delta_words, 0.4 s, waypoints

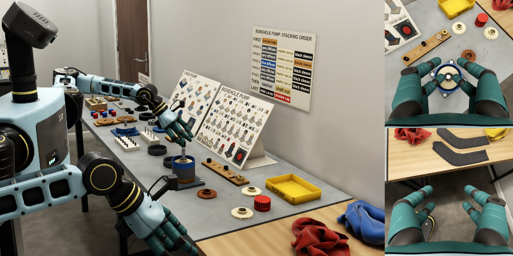R -24 467 724, 62 77 18, 27 0 -96, 56, tips 19 -36 131, 19 36 131, -19 36 131, -19 -36 131. L -23 531 1536, 64 76 -9, -13 0 -99, 28, tips 19 22 131, 19 -22 131, -19 -15 131, -19 15 131. Base. Camera 708, 0 30 95, 100 0 0

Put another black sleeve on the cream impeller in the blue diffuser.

R right 0 open 1t500500500i500501500m500501500r500500500 L left 1 down 46 open 1t500500500i500500500m500513495r500486494 B500500500
